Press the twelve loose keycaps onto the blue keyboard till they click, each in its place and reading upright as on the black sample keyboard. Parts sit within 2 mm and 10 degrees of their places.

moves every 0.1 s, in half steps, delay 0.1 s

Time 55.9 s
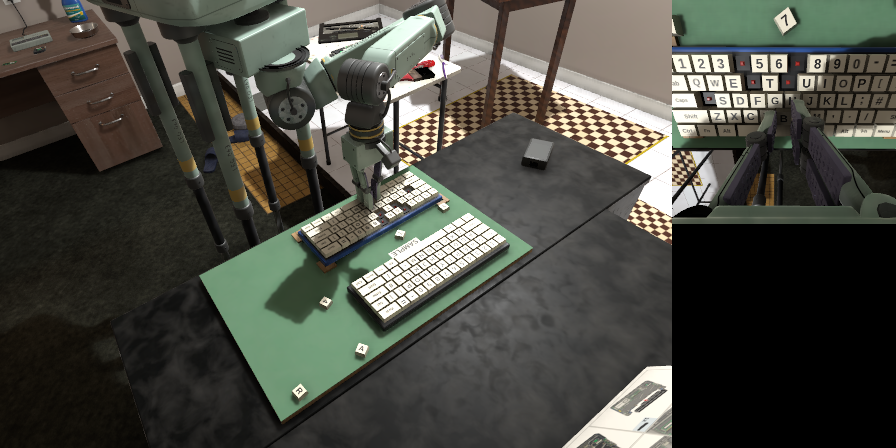C544 R504646418500600500417500444015e543592499

R500502500500498500508
hold
hold
R500500500
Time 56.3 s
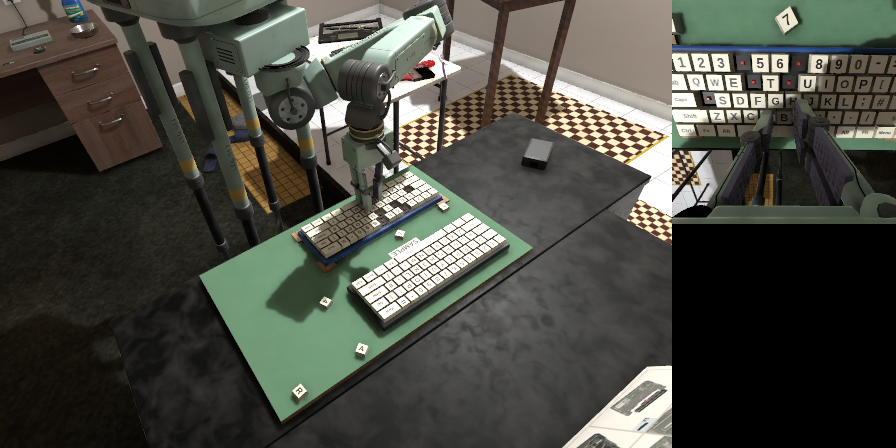C544 R504646418500600500417500444023e543592499

R500494500
R500486500499500502477
R498488499492500514500
R498496499484500525500
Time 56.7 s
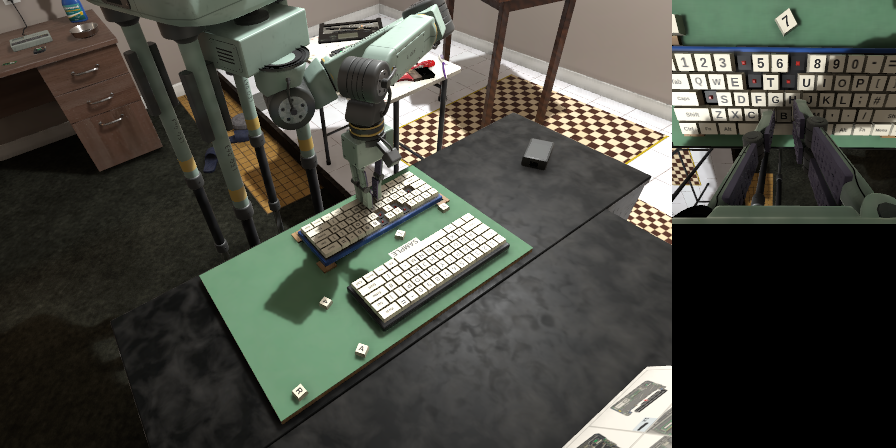C544 R503644418494600496418493444009e543594501

R500504497479500532500
R500508497480500530500
R498512499486500519500
R500518500
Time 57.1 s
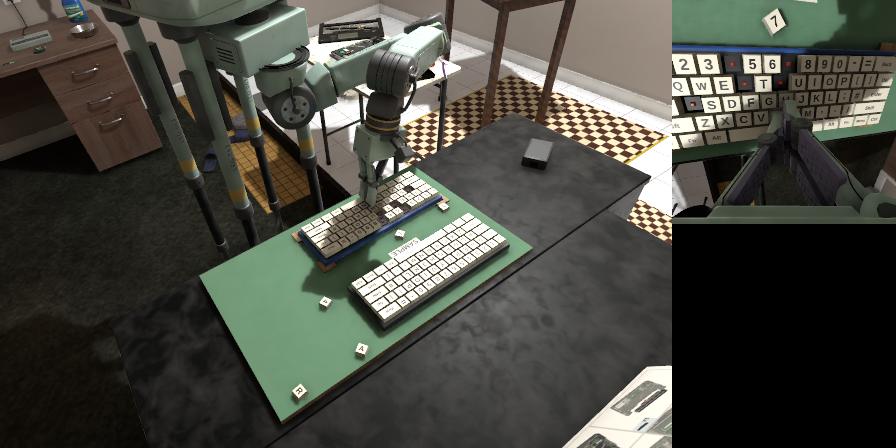C544 R503646417477596484421472446000e544608511

R500524500
R500528500
R500528500
hold
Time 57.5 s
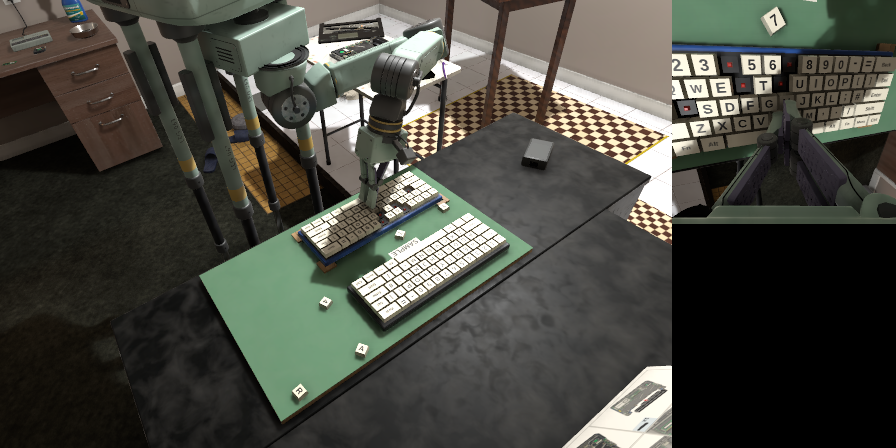C544 R503647417477596483421471446000e544609511

hold
R500496500
R498468496505500496528
R493460482510496487500
R485468464518492476500
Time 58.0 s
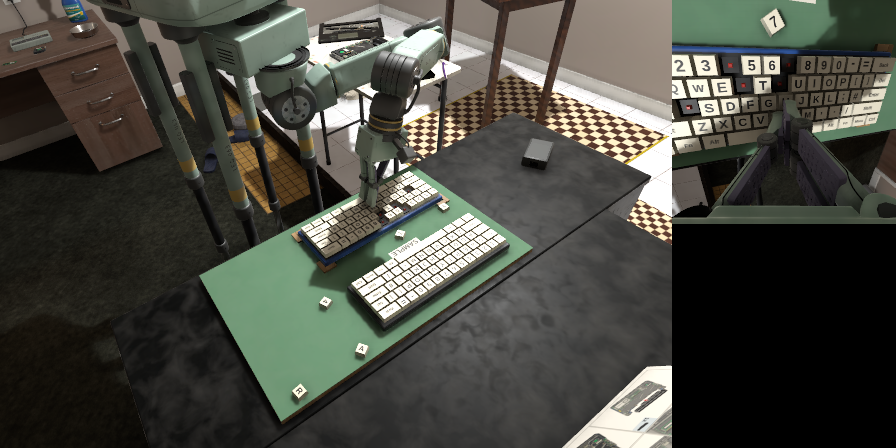C544 R503642416481597486420476445002e544603507

R473486430523488470500e495402364
R465496404522482471500e491430326
R459500392513480482500e486466332
R456500389505478494500e486504349
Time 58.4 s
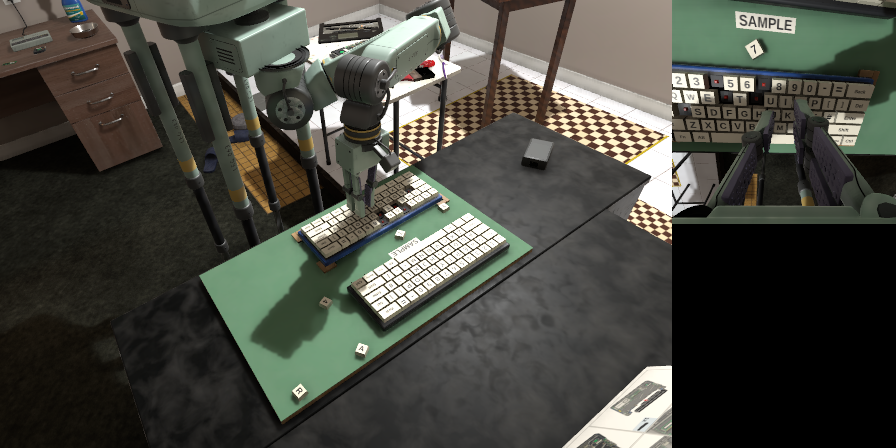C544 R496640398499600500425500434028e542588475

R456500392501478498500e481512373
R454502388498478499500e468502383
R456500389497480500500
R456500392497480500500
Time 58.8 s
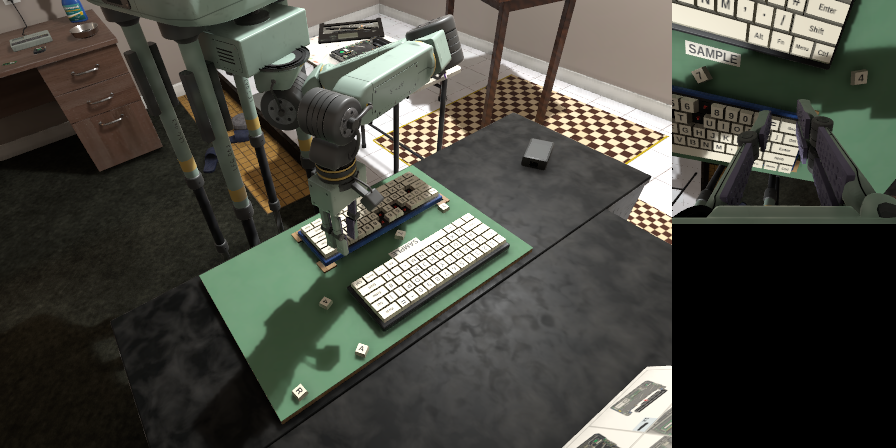C544 R488640378500600501435501424028e536588450

R464506408497482500500
R473512432497488500500
R484516458497492500500
R492520477
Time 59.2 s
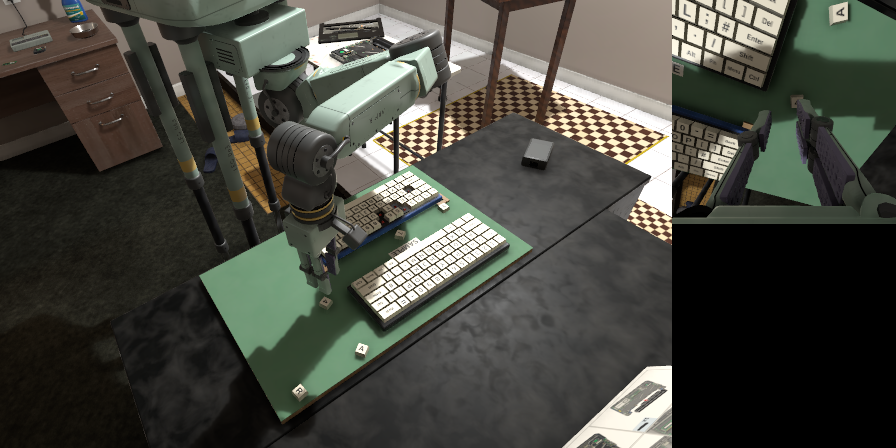C544 R481642361500600501443501418028e528588436

R499534492
R501546498
R502542501
R500526500
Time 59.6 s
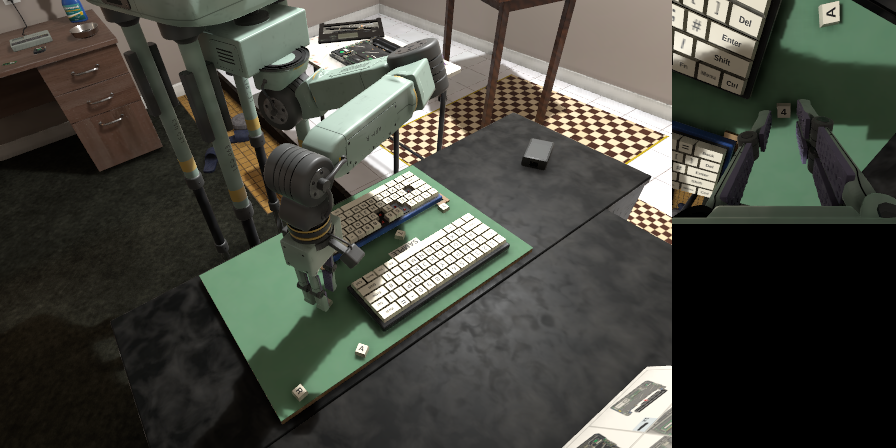C544 R480649359500600500444500417028e529592435

R500510500
hold
hold
R500500500500498500484
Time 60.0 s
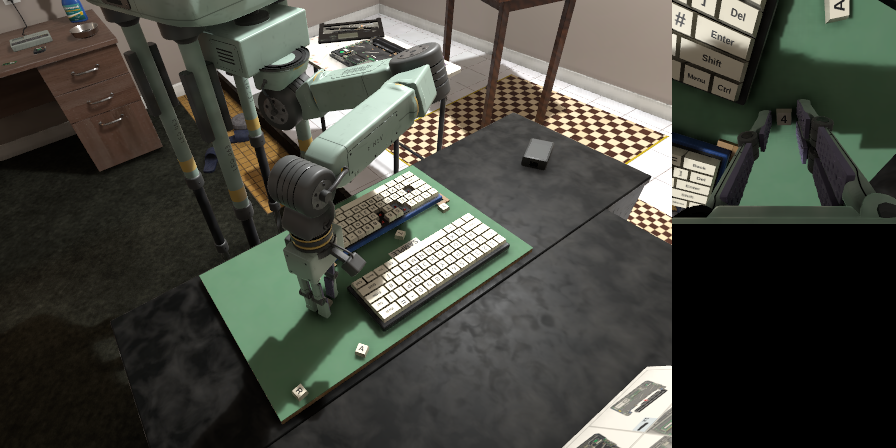C544 R480651359500600500444500417028e529592435

hold
R500500500500500500500
hold
hold
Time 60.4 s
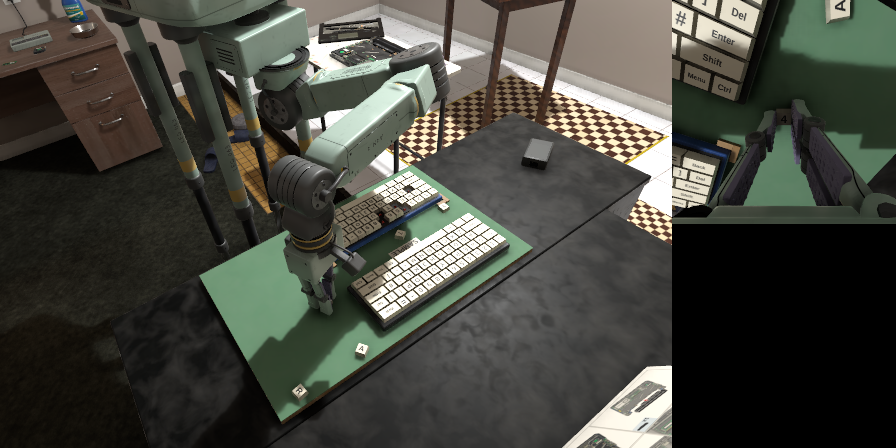C544 R480651359500600500444500417016e529592435

hold
R500494500500500500494
R500464500
R502434504
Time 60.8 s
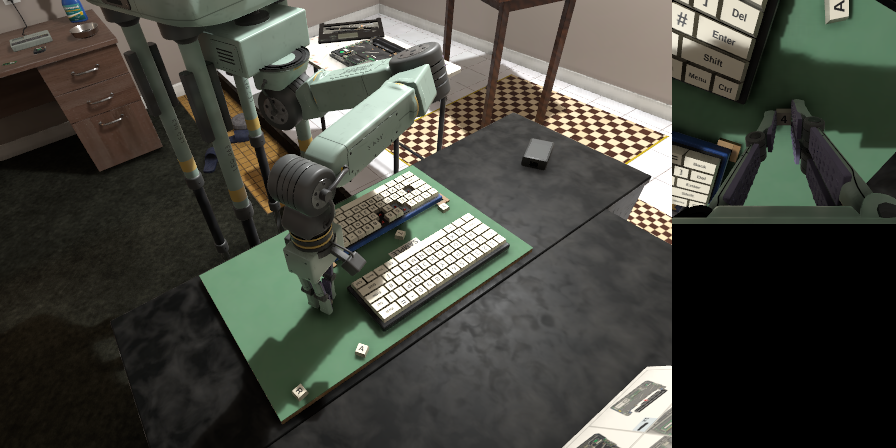C544 R480647359500600500444500417016e529591435

R512438517500504500500
R528466536500508500500
R549488564502514501500e541504566
R568496586502518501500e553512590
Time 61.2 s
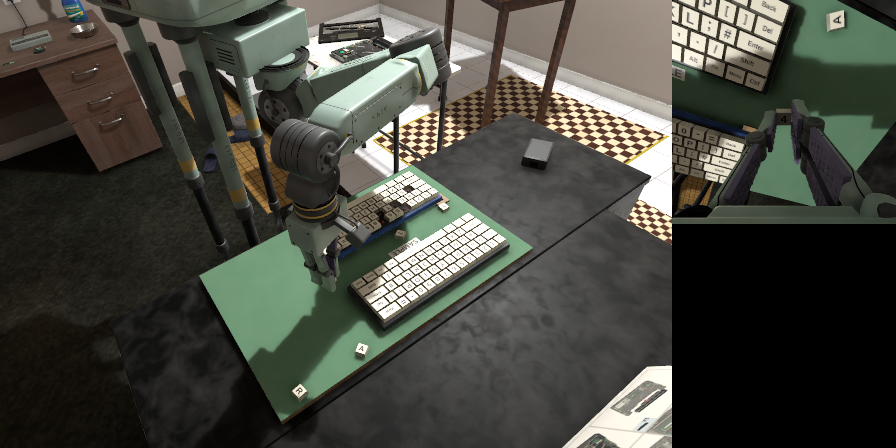C544 R486640367500600499440500420015e533588444

R575500597500520500500e552516604
R577502601501522498500e546518612
R575502599503522500500e537522610
R575502599503522500500e530526613
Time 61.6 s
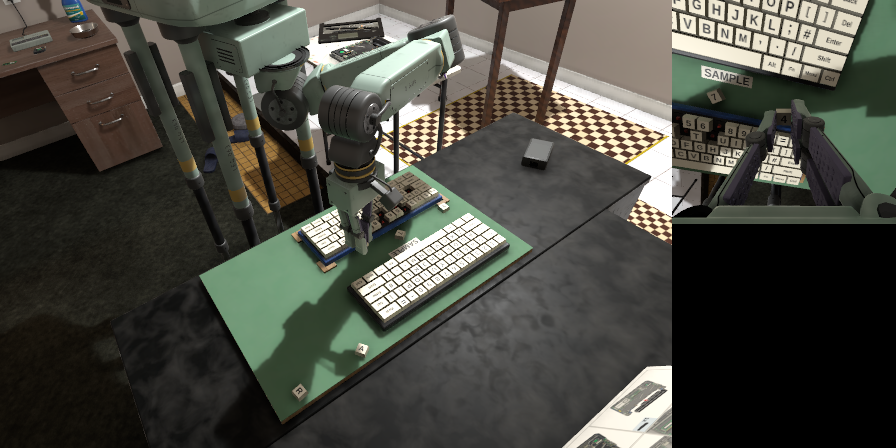C544 R504640390500600499427499432015e543592467

R575502599503520500500
R573502595503520500500
R563504583502518501500
R547508560502514501500e499512574
